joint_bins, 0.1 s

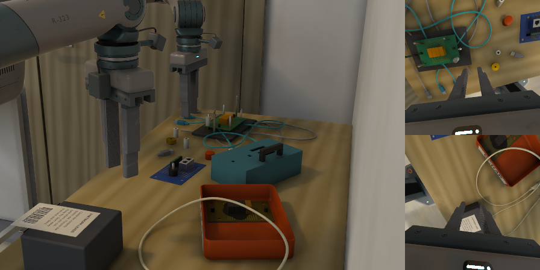R joints 92 40 -82 111 95 -98 8, 560 -186 142, -1 0 -100, 89 -46 -1, 42. L joints 109 66 -114 128 91 -80 54, 465 352 72, 1 0 -100, -11 -99 0, 29. Torso joints 682. Base. Camera 944 -843 466, -32 88 -34, 94 35 2

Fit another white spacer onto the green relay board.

128 128 128 128 128 128 128 83 126 127 127 132 125 129 133 57 128 128 128 128
